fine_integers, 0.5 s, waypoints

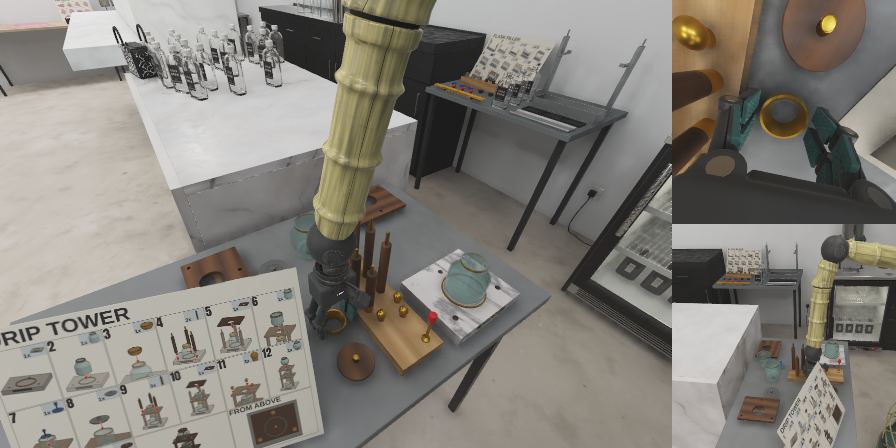R 683 -259 790, 0 -1 -100, 45 89 0, 67. Camera 480 78 1382, 39 -67 -64, -87 -50 0
68304,-25892,79006,7216,30542,-86,6698

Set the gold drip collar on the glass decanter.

68216,-25887,78420,7213,30520,-78,2695
